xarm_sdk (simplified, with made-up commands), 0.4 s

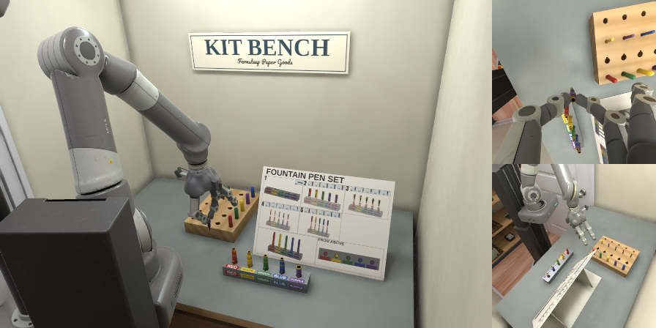R 412 -120 172, 7 -3 -100, 84 -53 8, 5, tips 0 -17 175, 30 108 170, 0 12 177, -30 99 175. Base. Camera -603 -365 875, 89 10 -45, 8 -100 -6
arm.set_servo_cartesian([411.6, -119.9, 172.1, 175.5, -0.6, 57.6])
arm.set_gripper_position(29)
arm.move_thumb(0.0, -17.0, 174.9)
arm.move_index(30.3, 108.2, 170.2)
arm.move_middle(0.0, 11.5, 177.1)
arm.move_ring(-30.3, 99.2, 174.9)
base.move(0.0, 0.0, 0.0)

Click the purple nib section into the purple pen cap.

arm.set_servo_cartesian([339.2, -203.1, 175.6, 176.1, 0.2, 78.9])
arm.set_gripper_position(0)
arm.move_thumb(0.0, -9.4, 172.5)
arm.move_index(30.3, 109.0, 169.5)
arm.move_middle(0.0, 0.1, 172.6)
arm.move_ring(-30.3, 99.0, 175.0)
base.move(-0.1, 0.0, 0.0)
